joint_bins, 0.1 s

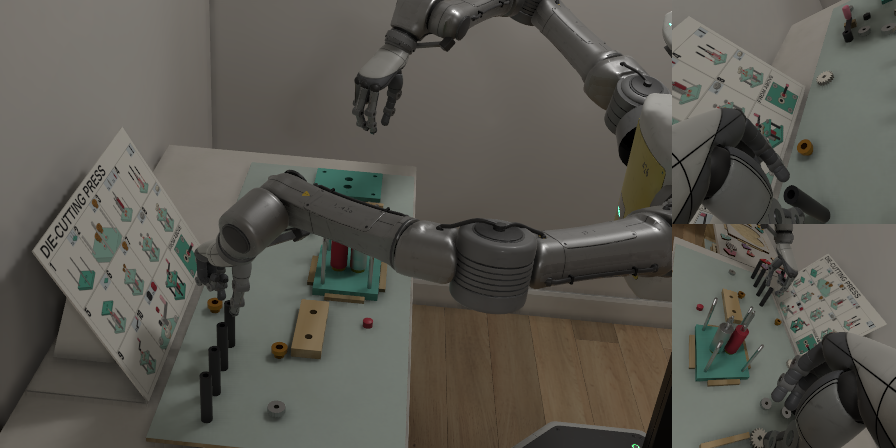R joints 93 81 -73 121 102 -54 13, 595 -206 232, 1 0 -100, 64 77 0, 29, tips 15 28 135, 25 73 136, 7 74 135, -11 44 71. L joints 85 55 -79 69 112 -53 -23, 805 254 102, -1 0 -100, -64 77 1, 16, tips 15 -28 134, 16 -74 135, 7 -47 80, -11 -43 71. Torso joints 588. Base. Camera 561 1412 958, 6 -86 -51, -99 -10 5

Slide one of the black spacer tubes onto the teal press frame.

128 128 128 128 128 128 128 72 128 128 128 128 128 128 128 128 128 128 128 128 127 128 128 128 128 128 128 30 129 125 128 128 130 128 128 128 128 128 128 128 128 128 128 128
